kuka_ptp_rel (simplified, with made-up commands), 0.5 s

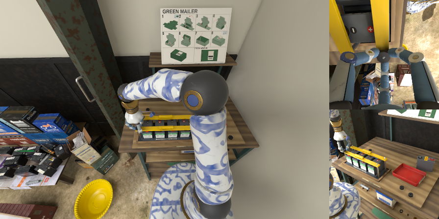R joints -13 23 34 103 -15 58 -94, 394 284 988, -1 -1 -100, -84 54 0, 21, tips 0 -19 146, 15 9 146, -15 11 146. Torso joints 525. Base. Camera 19 148 1548, 67 -3 -74, -4 -100 0

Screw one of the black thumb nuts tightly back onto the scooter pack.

PTP_REL {A1 -9.62, A2 -1.75, A3 -12.17, A4 -0.03, A5 5.67, A6 -0.78, A7 57.38}
GRIP(6.2)
